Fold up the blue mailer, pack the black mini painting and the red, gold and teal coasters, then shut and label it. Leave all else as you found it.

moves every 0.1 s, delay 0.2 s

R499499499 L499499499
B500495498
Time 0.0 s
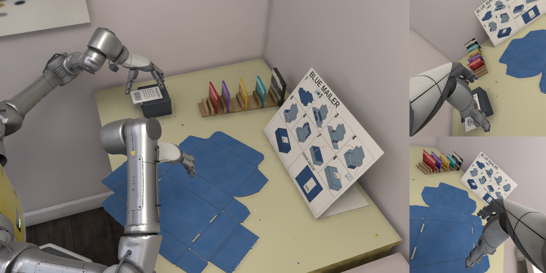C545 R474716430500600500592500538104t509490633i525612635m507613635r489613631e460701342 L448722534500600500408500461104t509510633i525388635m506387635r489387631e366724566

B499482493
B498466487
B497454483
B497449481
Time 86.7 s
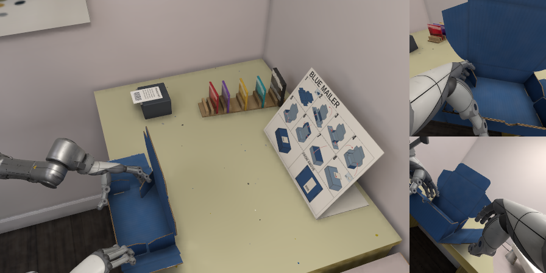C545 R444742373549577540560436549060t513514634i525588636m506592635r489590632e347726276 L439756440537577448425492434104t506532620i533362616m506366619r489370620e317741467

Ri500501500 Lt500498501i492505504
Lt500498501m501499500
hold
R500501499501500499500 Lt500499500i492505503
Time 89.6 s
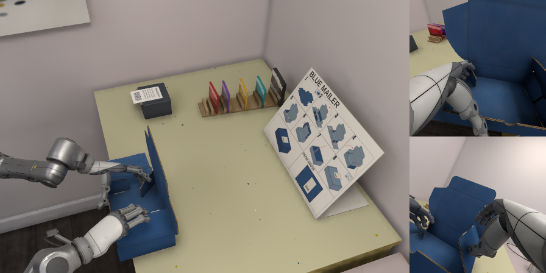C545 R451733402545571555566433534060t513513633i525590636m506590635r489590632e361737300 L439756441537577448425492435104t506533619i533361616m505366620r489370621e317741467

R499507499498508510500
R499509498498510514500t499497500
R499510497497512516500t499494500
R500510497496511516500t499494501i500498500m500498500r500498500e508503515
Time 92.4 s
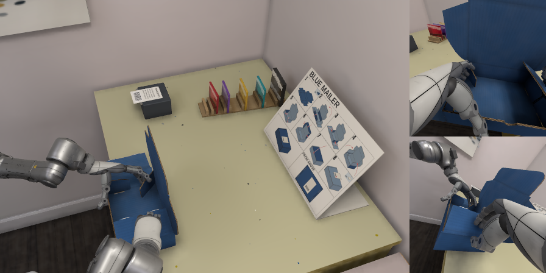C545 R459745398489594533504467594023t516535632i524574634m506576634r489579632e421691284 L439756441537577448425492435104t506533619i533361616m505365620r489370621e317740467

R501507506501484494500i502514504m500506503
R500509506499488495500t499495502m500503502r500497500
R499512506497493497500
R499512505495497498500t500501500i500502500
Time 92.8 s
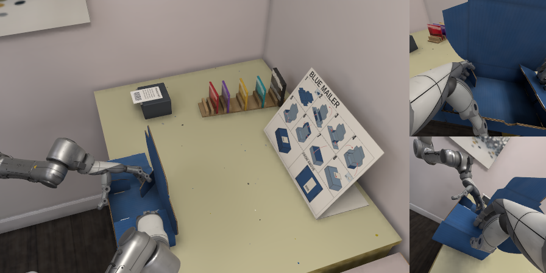C545 R460747400490594533475465590035t514525634i525577636m506576635r489578632e425693293 L439756441537577448425492435104t506533619i533361616m505365620r489370621e317740467

R499510503494499498500i499496499
R499507501494500498500i499495499
Rm500502502
hold
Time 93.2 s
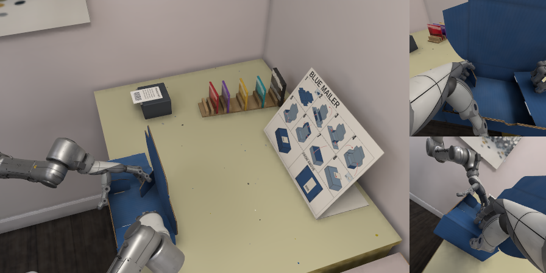C545 R460750401491596528470471591035t514526634i525579636m506576635r489576632e427692296 L439756441537577448425492435104t506533619i533361616m505365620r489370621e317740467

hold
R499505501496500499500i500499500m500499501
R498508502493500498500
R498511504489500497500m501498501
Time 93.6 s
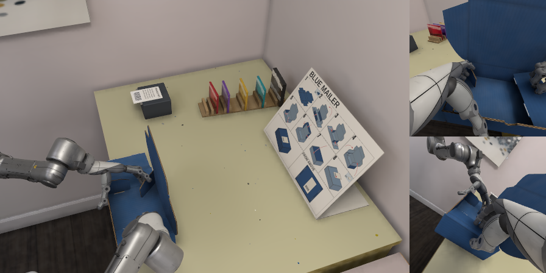C545 R460750401492596526470473591035t514526634i525576636m506578636r489576632e427692296 L439756441537577448425492435104t506533619i533361616m505365620r489370621e317740467

R498514504485501496500m501498500
R498517504484501495500m500498499
R498519504486500495500t500502500i501500500m500497499r500498500
R499518502489500496500i500499500
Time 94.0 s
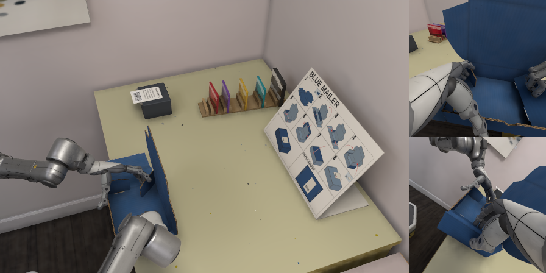C545 R460755402496599510469489594033t514526634i525575635m507576636r489576632e431690301 L439756441537577448425492435104t506533619i533361616m505365620r489370621e317740467

R499515501492500497500m500499500
R499511500496500498500t501504500r500495500
R500507499498499499500t501505500r500494500
R500504498499498499500t501505500
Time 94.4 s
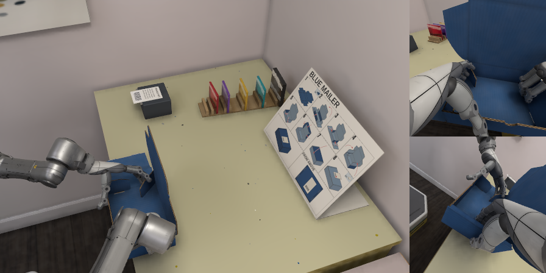C545 R459761402500600497468503595030t515528634i525574636m507574635r489574632e432690305 L439756441537577448425492435104t506533619i533361616m505365620r489370621e317740467

R501502499500498500500t501505500r499500500
R500502498500498500500t501511497i499493499m499496499r500497499
R500501498501498500500t502524491i499485496m499492497r500495499
R500501498501498500500t504533485i498480493m499489496r500494498
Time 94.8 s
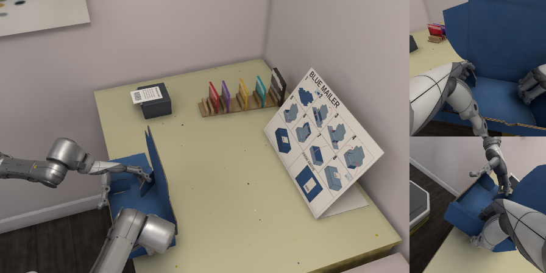C545 R460763401501600496466504594025t516533634i525574636m507574635r489570632e432691305 L439756441537577448425492435104t506533619i533361616m505365620r489370621e317740467

R500500499502498501500t503530486m500492497
R500499501504498502500t502527487i499487495m500494498r500497499
R499498502506499503500t501524489
R499498502509499504500t501524489i499488496m500496499
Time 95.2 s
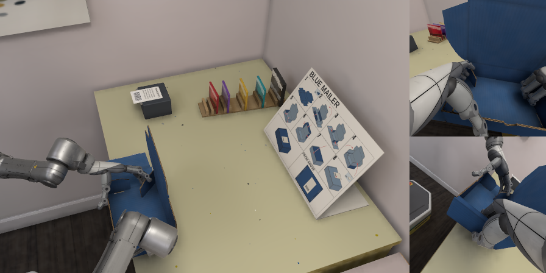C545 R460764399501600498463502593004t518543631i524563633m506564632r489564630e432691304 L439756441537577448425492435104t506533619i533361616m505365620r489370621e317740467

R499498501511499504500t501525489i498487496m500495499r500499500
R499498502510500504500t501526488i498486495r500499500
R499498502508500503500t501526488i498484494m500493498
R499498503505500502500t501526488r500498500
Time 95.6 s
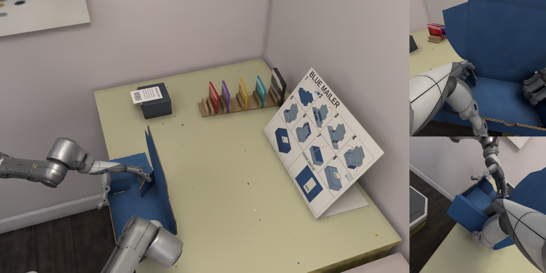C545 R460764399496599510462489592004t518544631i524564634m506564633r489563630e429694302 L439756441537577448425492435104t506533619i533361616m505365620r489370621e317740467

Rt501525488
R498498504501500501500t500525489m500493497r500497499
Rt500526488r500497499
Rt500526488
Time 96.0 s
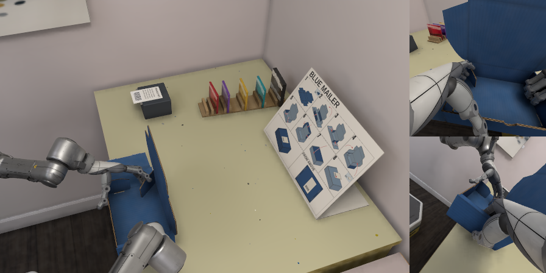C545 R460764399494599516463483591003t518544632i524564634m506563633r489563630e428695301 L439756441537577448425492435104t506533619i533361616m505365620r489370621e317740467

Rt500526488i498485494m499493496
Rt500526488
Rt500526488r500497499 Lt500499500i493504503m502499499r500497497
Rt499526488 Lt500503498i493500500m502495496r500493493
Rt499525488m500492496 Lt499506496i493498498m502493494
Rt499525488 Lt499506496i492498498m502493494r500492493
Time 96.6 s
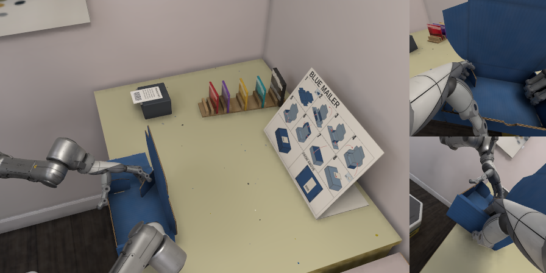C545 R460764399493599516463483591003t518543632i524563634m506563633r489562630e428695301 L439756441537577448425492435104t506534619i534360615m505365619r489367618e317740467

Rt498524489 Li491501500m502494496r500493494
Rt498524489 Li489502501m502496497
Rt498524489 Li488503502
Rt498524489r500496499 Li487504503
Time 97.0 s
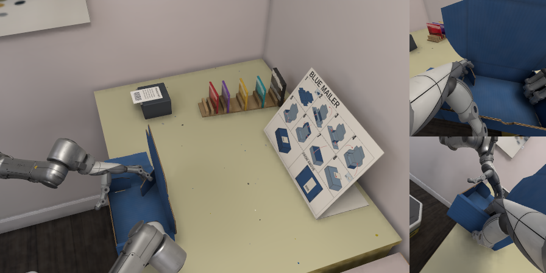C545 R460763400493598516463483591003t518544632i524564634m506563633r489562630e428695302 L439757440537577448425492435104t506539615i534356611m505359613r489358610e317740467

Rt497524489i499485494m500491495 Li486505503m503497498
Rt497524489 L500503501i485506504m504497499
Rt497523489r500496498 L499501502i486506504m505497499
Rt497523490 L498496503i486506504m506497499
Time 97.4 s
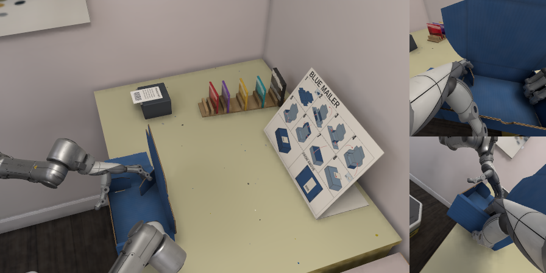C545 R460763400493598516463482591003t518544632i524564635m506563633r489562630e428695302 L439757440537577448425492435104t506539615i531357611m504358612r489357609e317740467

Rt497523490 L497489504i485506504
Rt496523490 L497483505i485505503m507498500
Rt496523490i498486494 L496478505m508499500
Rt496523489 L496478504t500499500i496503502m507503502r500502502
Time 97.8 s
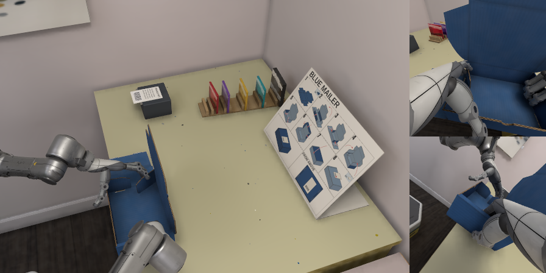C545 R460763400493598516463483591003t518543632i525563635m507563633r489562630e428695301 L438753442535577447425489434104t506539615i522361615m502355611r488357609e318740468

Rt496524489m499491495 L497482502500501500500t500497502i503503504m505508507r500506505e507497510
Rt496524490 L498489499501502500500t501493505i505505506m504512510r500509508
Rt496524490i498487495 L498494494503502500500t501492508i504507507m502514512r500511510
Rt496524489 L498496489505503499500t501488509i501509507m502516511r500511510
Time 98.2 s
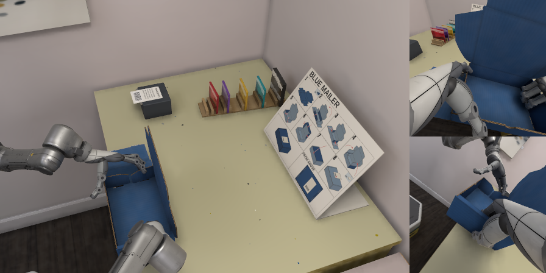C545 R460763400493598516463482591004t517543632i525563634m506562633r489561630e428695301 L437746443535577447425489435104t506536617i524367620m505357615r489362614e320739471

Rt496524489 L499497485507504500500t501489507i499510507m502516511r500511509
Rt495524489m500491495 L499497482508505500500t501489505i499512508m502514509r500511508
Rt495524490i498484494m500489495 L499497482508505500500t501492503i500511507m500512508r500512507
Rt495524490 L499497482508504500500i500511506m500512507r500512506
